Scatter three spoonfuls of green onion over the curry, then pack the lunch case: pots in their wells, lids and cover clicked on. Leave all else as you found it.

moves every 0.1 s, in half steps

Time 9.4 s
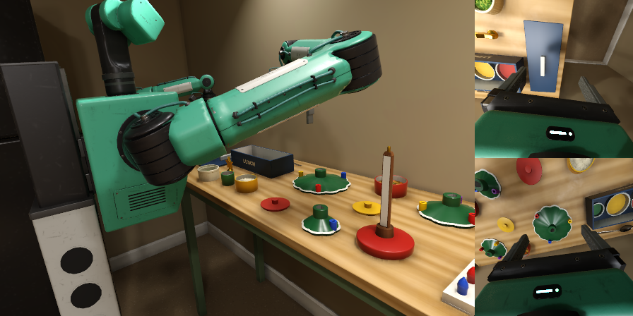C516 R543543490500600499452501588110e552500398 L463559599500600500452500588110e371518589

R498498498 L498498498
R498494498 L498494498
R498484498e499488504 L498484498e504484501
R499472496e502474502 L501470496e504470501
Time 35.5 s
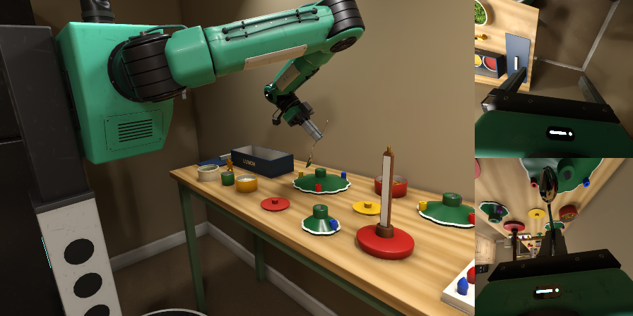C516 R557557484554573459560500580008e552479423 L423522617500600500438501578110e334481591

R399500554503484505500
R400500557505484505500e473482578
R403504555505484507500e469478581
R401504555503484507500e467492581
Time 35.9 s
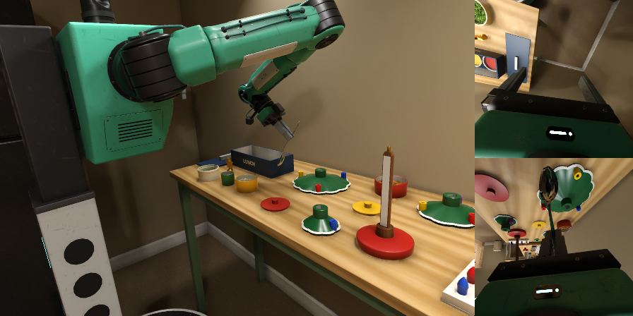C516 R536557496556576467551500586008e547475438 L423522617500600500438501578110e334481591

R399506554503484507500
R401506555503484505500
R400506557503484505500e455494580
R401506555503484507500e444482584
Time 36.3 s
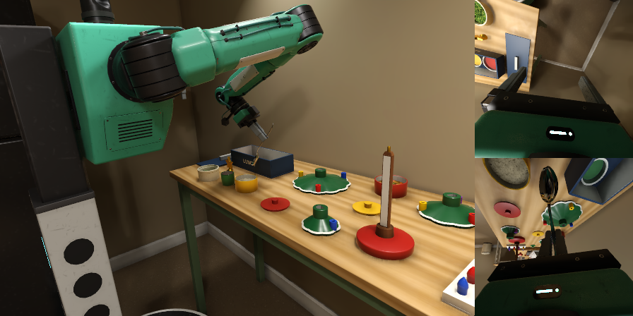C516 R515559509557579475540500592008e539476455 L423522617500600500438500578110e334481591

R398504556503484507500e442492580
R399506554503484505500
R401508555503484505500
R403506555503482507500
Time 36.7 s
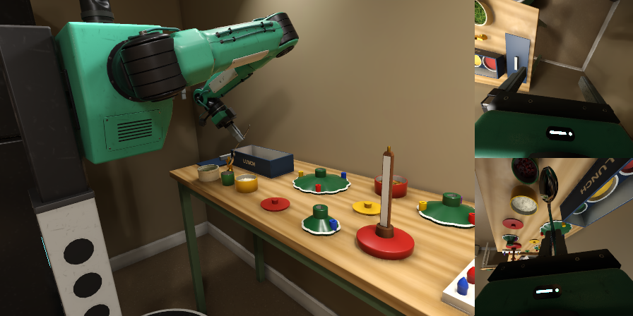C516 R494561521556581483529500596008e527476471 L423522617500600500438501578110e334480591

R403506553503484507500
R408506548503484507500
R429504536501488504500
R454502523502492502500
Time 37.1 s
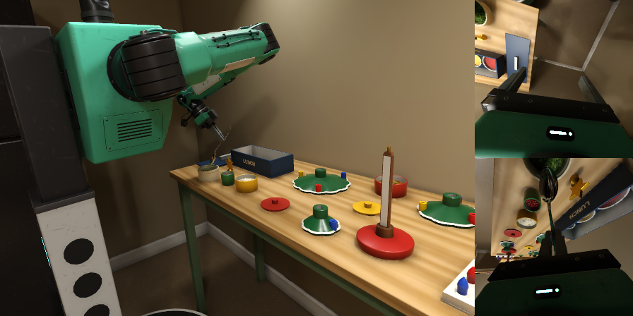C516 R477562531554583489520500598008e516480482 L423522617501600500438501578110e334480591

R480500510
hold
hold
hold
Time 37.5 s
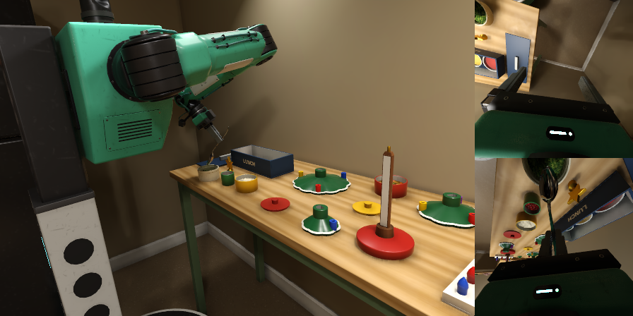C516 R476562532554584490519500598008e514480484 L423522617500600500438500578110e334480591

hold
R498498498
R499498496
R501500494
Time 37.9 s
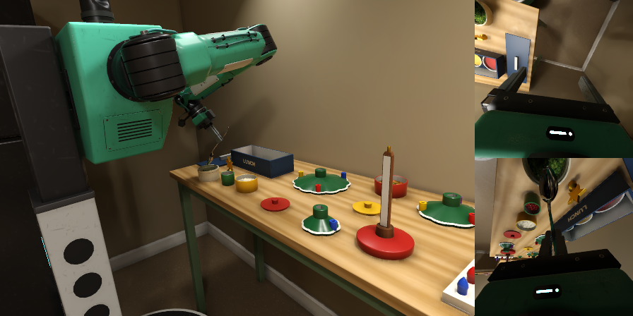C516 R475562532554583490519500598008e514480484 L423522617500600500438501578110e334480591

hold
hold
hold
R498506498500500498500
R497518495499500494500
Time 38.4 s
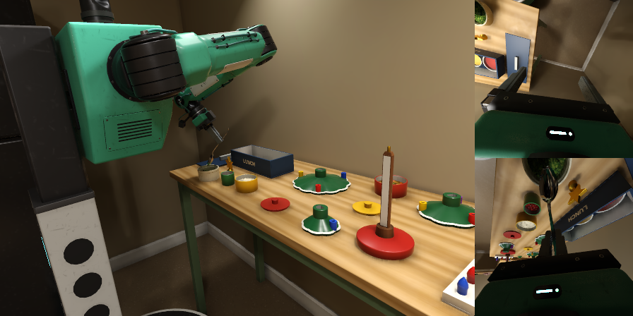C516 R476563531554583490519500598008e514481484 L423522617500600500438501578110e334480591

R497534493498500491500
R498544491499500494500
R504546493501500504500
R508542493505500517500
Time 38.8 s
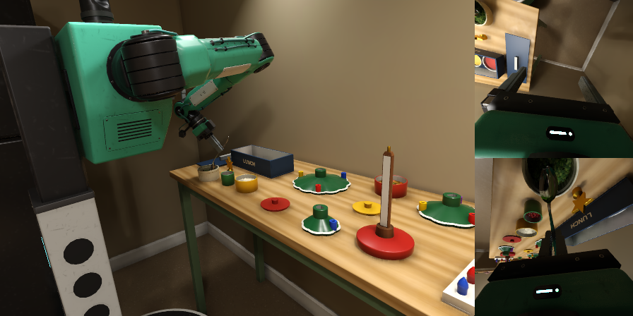C516 R476573531555583489519500598008e512486486 L423522617501600500438501578110e334480591

R513534495506500530500
R513530495507500536500
R509530498508500539500
R502530502508500539500
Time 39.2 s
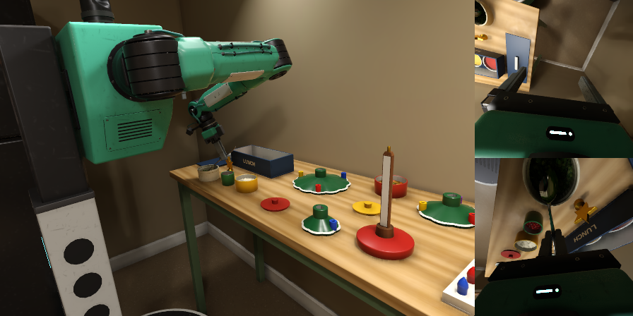C516 R478580530532594494519500598008e523492477 L423522617500600500438501578110e334480591

R496528509509500537500
R495526513507500536500
R499526512507500536500
R505524507508500539500
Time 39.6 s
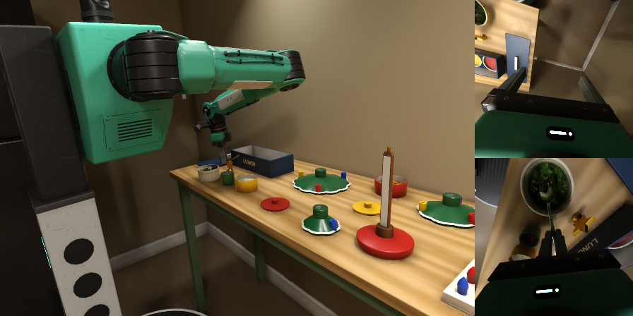C516 R477586533506600498519501598008e532501468 L423522617501600500438501578110e334480591

R508520500510500539500
R511516498510500539500
R511512496508500539500
R507508495506500538500
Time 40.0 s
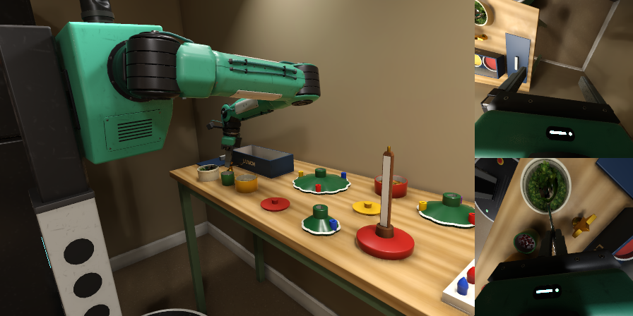C516 R479589533478597505519500598008e539511455 L423522617501600500438501578110e334480591

R505510497506500538500
R505512497508500539500
R505512497508500539500
R503510496507500536500
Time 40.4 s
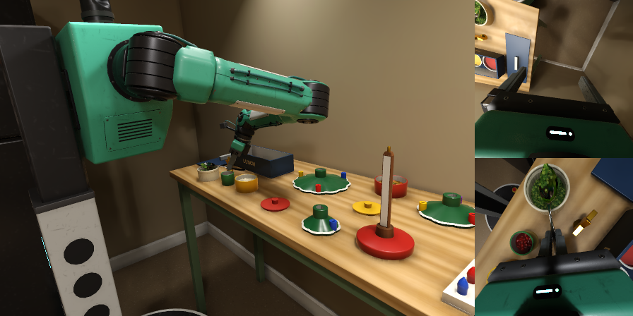C516 R480592533452587509518500598008e542522445 L423522617501600500438501578110e334481591

R501498496504500527500
R503482495505502517500
R517464487
R532452476500504502500
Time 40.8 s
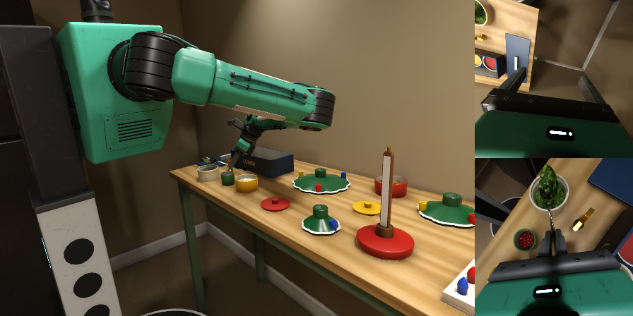C516 R483588531443581512520500598008e543527439 L423522617501600500438501578110e334481591

R552442464498508500500
R569438455500512498500
R580444447500514498500
R588456441500514500500e527466420
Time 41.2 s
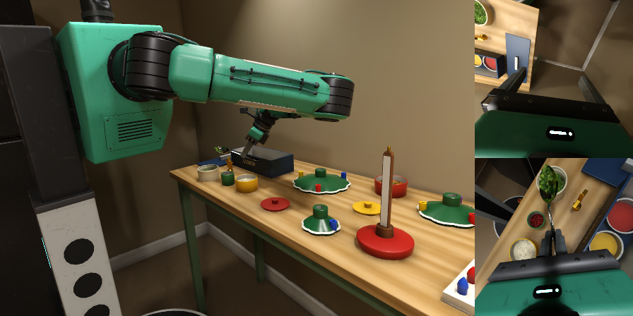C516 R495577524445582516527500596008e550519425 L423522617500600500438501578110e334481591

R592474440498514500500
R595490438498514498500
R595500438498514498500
R595504436500516498500
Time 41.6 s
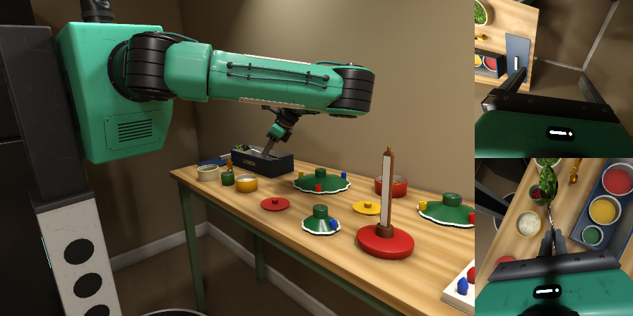C516 R518574510448583521538500592008e553515407 L423522617501600500438501578110e334481591

R597504437500516498500
R597504437500516498500e499488434
R597504439498514500500
R597504439498514500500
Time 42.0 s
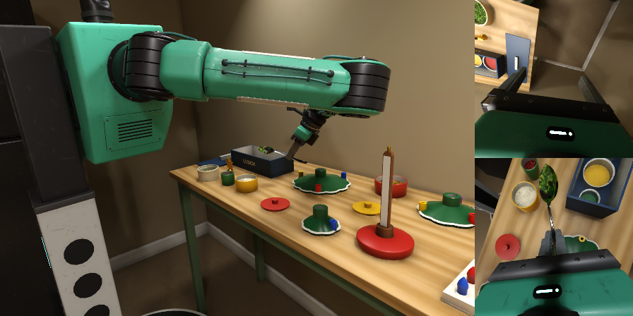C516 R538576497451583527548500588008e553513392 L423522617501600500438501578110e334481591

R595502438498516498500
R595504436498516498500
R595504436500516498500
R597504439500516498500
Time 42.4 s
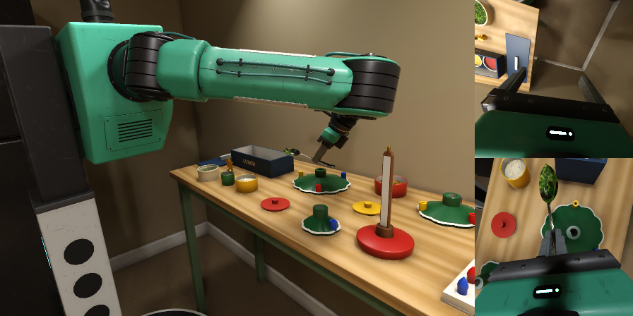C516 R556576485455584531557500582008e551512381 L423522617500600500438501578110e334481591

R597504439498516498500e495490474
R597502439498514498500e497490483
R597502437498514498500e497492485
R595504436498516498500
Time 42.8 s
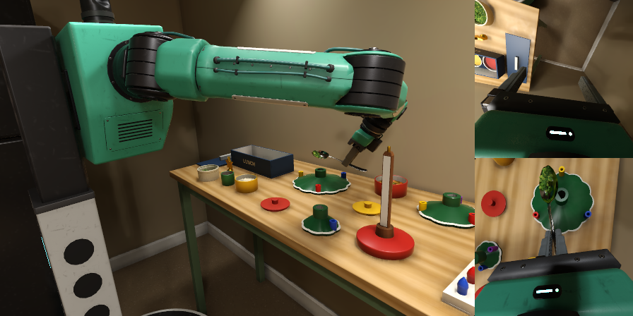C516 R579578471460585536567500575008e550510376 L423522617500600500438500578110e334481591

R595504438498516498500
R595502438498516498500
R595504438498516498500
R595504438498516498500
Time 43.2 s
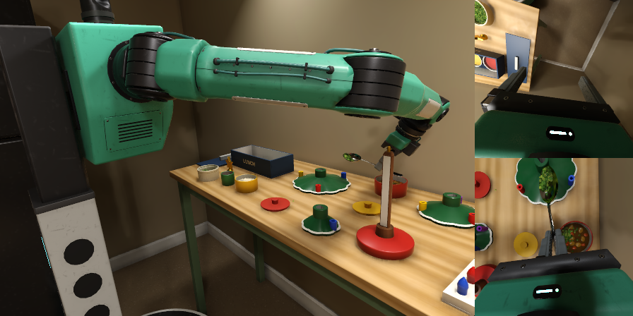C516 R599579458465585539575500566008e550511375 L423521617500600500438500578110e334481591

R595502438498514498500
R594502440498514498500
R582502448498514498500
R569504455498512500500
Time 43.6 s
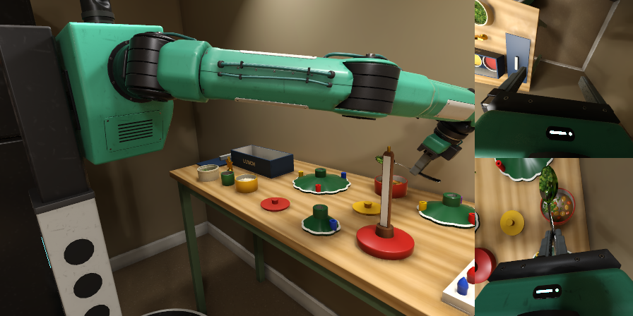C516 R618580446470586542581500558008e552512383 L423521617500600500438500578110e334481591

R547504469500508500500
R526506483500504498500
R509504494
hold
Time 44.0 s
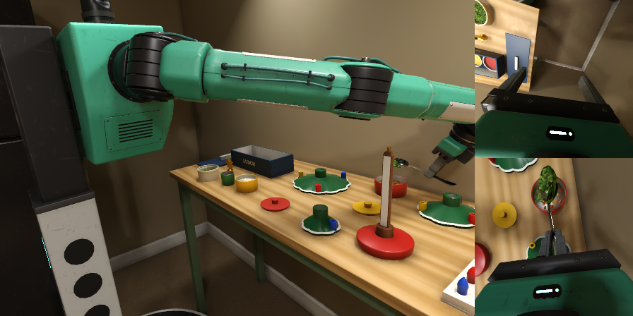C516 R624581443471586542583500556008e553514390 L423521617500600500438500578110e334481591

hold
hold
hold
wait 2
R496496499
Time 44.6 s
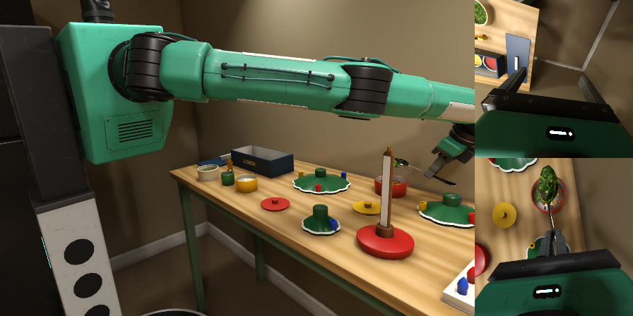C516 R624581443471586542583500556008e553514390 L423521617500600500438500578110e334481591

hold
R496496499
R496498499
hold
R496498499498500500500
R498494500493500494500
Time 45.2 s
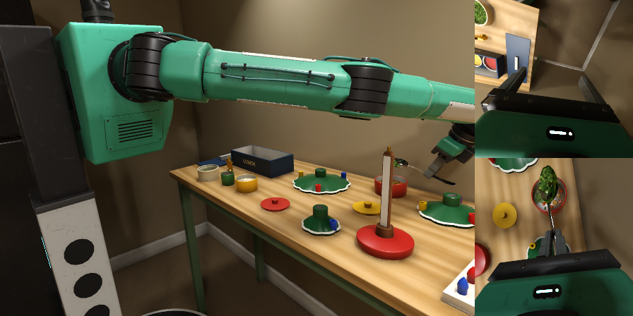C516 R623581443472586542583500556008e553513390 L423521617500600500438500578110e334481591

R502490498486500489500
R502488498477500485500
R504486499471500482500
R504484503470500479500e504466499
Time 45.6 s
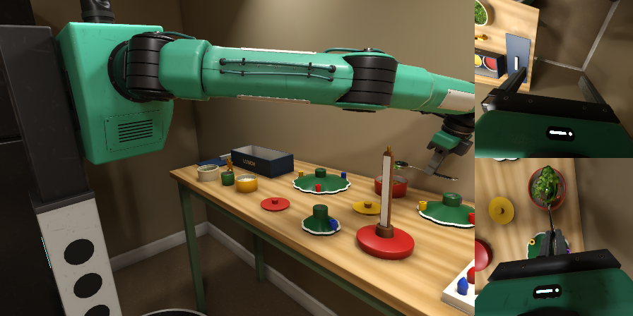C516 R624579443481594528583500556008e553509387 L423521617500600500438500578110e334481591

R503484505470500477500e504466501
R500484508470500479500e502470509
R498486510470500479500
R495482513470500479500
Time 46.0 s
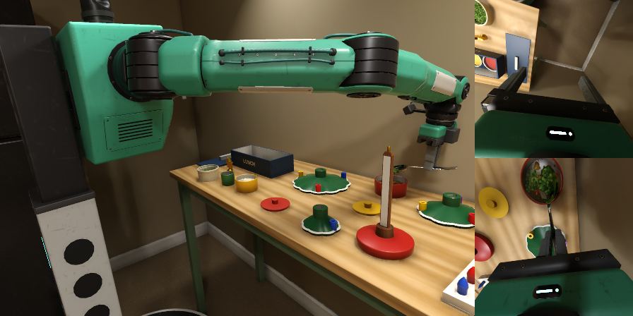C516 R625577445496600506583500556008e554502387 L423522617500600500438500578110e334481591

R493480513470500479500
R491476514470500479500
R490476516470500479500
R489476514469500481500
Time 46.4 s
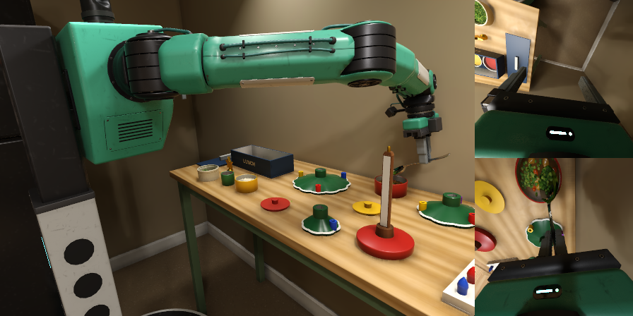C516 R624572448512598483583500556008e554497391 L423521617500600500438500578110e334481591

R489474512469500481500
R492472511470500479500
R492472511470500479500
R490472510470500479500
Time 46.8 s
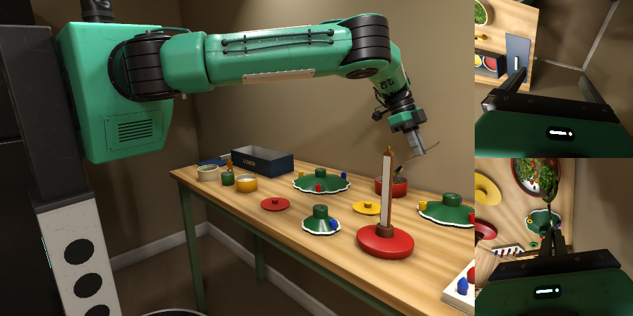C516 R622567451525589462583500556008e555494398 L423522617500600500438500578110e334481591

R490474510470500479500
R490476510470500479500
R489478512470500479500
R489484512473500482500
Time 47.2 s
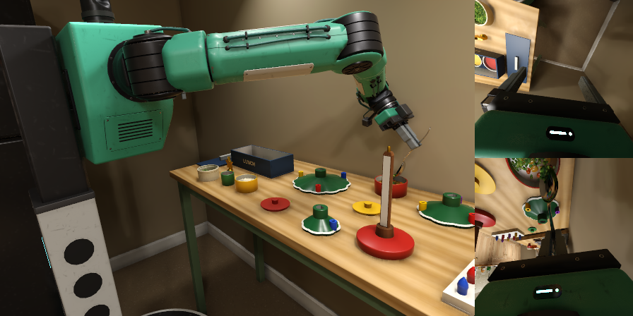C516 R621562453538574444583500556008e555491407 L423522617500600500438500578110e334481591

R490490508481502486500
R496494501489502492500
hold
R499498496
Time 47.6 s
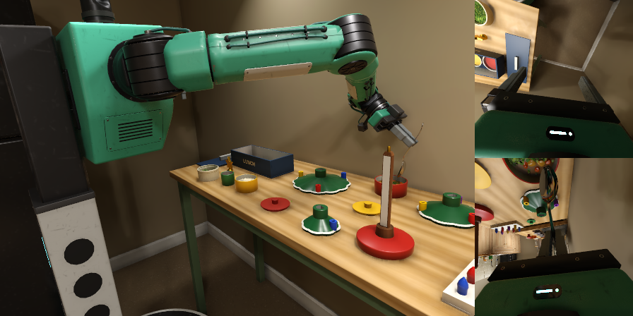C516 R620561455543565437583500556008e555491412 L423522617500600500438501578110e334481591

R498496498
R496486499
R489476504500498500500
R466476515502494502500
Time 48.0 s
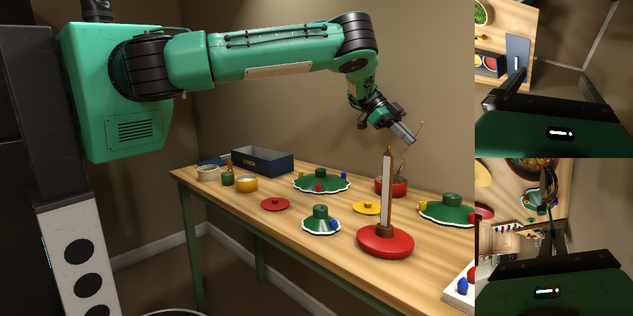C516 R619559455543565437583500556008e555490411 L423522617500600500438501578110e334481591

R440484530504490503500
R420492542504488503500e499484506
R408496550504486503500
R403496553503486505500
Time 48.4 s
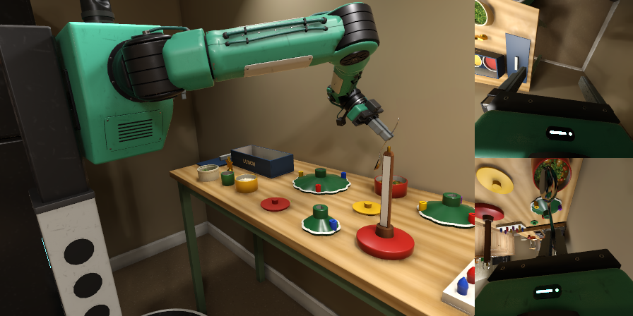C516 R604557464547567443577500563008e555486410 L423522617500600500438500578110e334481591

R403496553505486505500
R403496553505486505500
R403496551503484505500
R403498553503484505500e494490538
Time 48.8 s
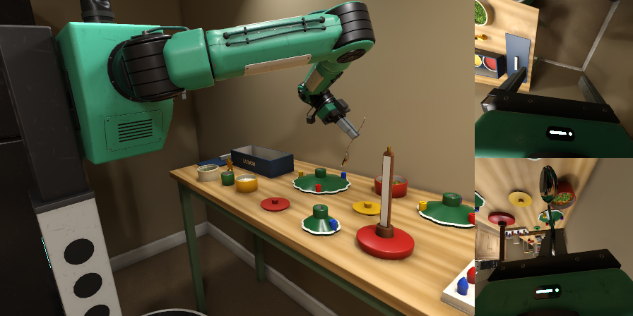C516 R583556476551570450570500572008e554485415 L423522617500600500438501578110e334481591

R403498553505486505500e490472549
R403496553503486505500e488476557
R403494553503486505500e486482558
R401498551503484505500e481474563
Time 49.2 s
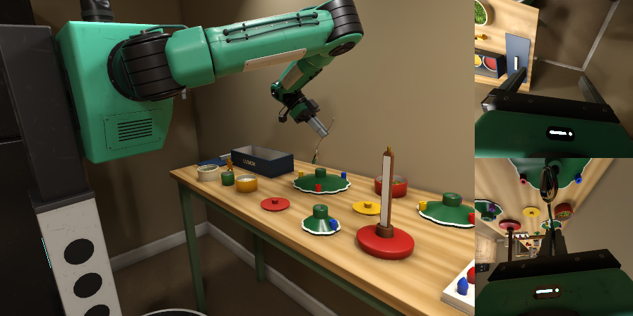C516 R563555487554573458562500579008e552481425 L423522617500600500438501578110e334480591

R403496551503484505500e478476565
R403494553505486505500e478488565
R403496553505486505500e471482572
R403496551503484505500e464474576
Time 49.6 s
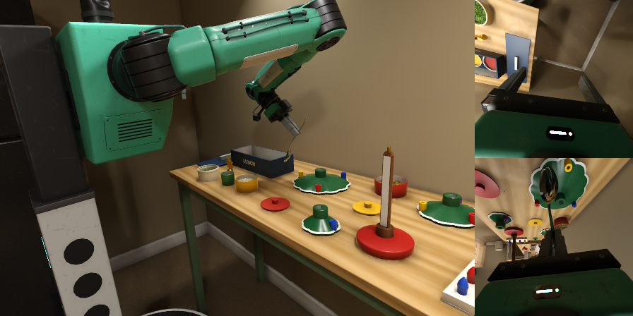C516 R545555498555576465554500584008e547476439 L423522617500600500438501578110e334481591

R403496551503484505500e464486572
R401500551503486507500e465500570
R403504551503486507500
R403508551503484505500
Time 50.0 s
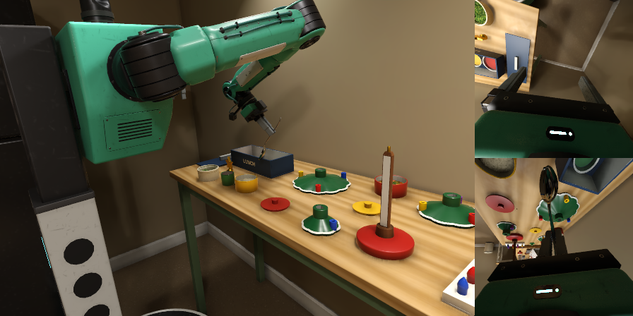C516 R525555509556578472544500590008e539474454 L423522617500600500438501578110e334480591

R403510551503484505500
R403514551503484505500
R403514551503484507500
R403514551501484506500
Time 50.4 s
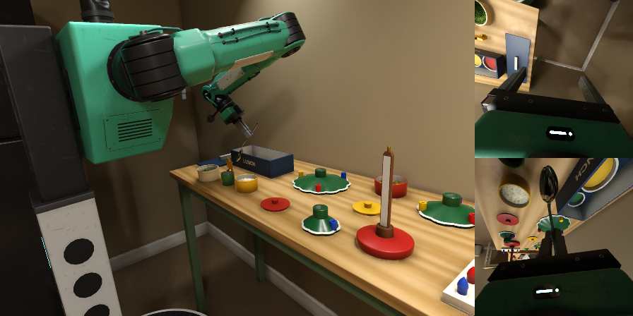C516 R502558522556581481532500595008e530478469 L423522617500600500438501578110e334480591

R403514551501486504500
R406514550503486505500
R413514545503486505500
R434510533501488504500
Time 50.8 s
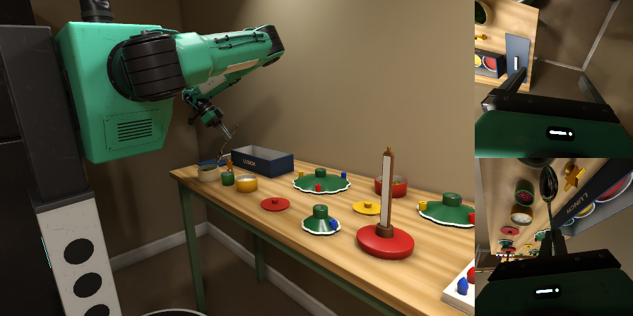C516 R482561533555583487522500598008e517482481 L423522617500600500438501578110e334480591

R457504520501492504500
R480500508
hold
hold
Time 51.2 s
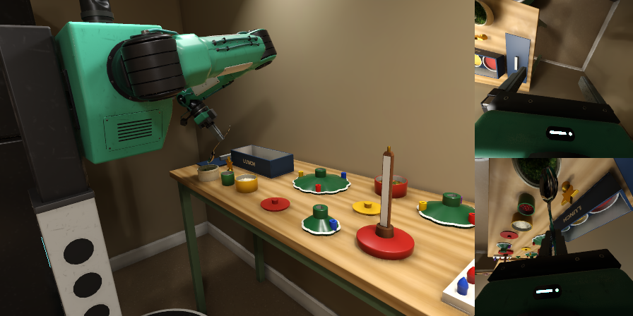C516 R477562536554584490519500598008e514483484 L423522617500600500438501578110e334480591

hold
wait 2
R501500494
hold
hold
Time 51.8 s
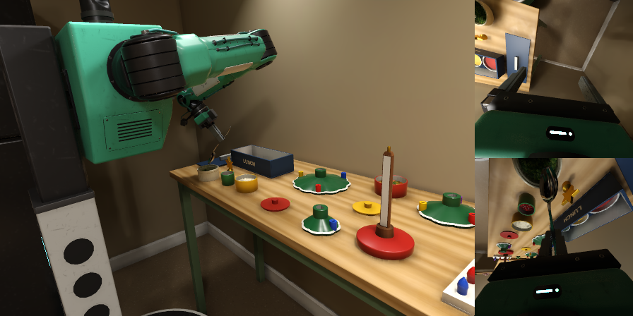C516 R477562536554584490519500598008e514483484 L423522617500600500438501578110e334480591

R501498496
hold
hold
R500506498501500496500
R500518500499500494500
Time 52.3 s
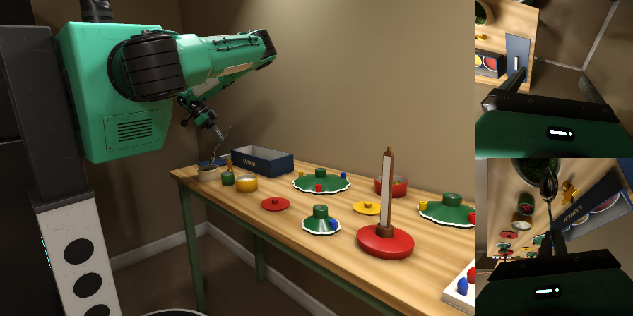C516 R477564536555583490519500598008e514484484 L423522617500600500438501578110e334480591

R498534502500500492500
R499546504499500494500
R504546501501500504500
R509540496505500517500
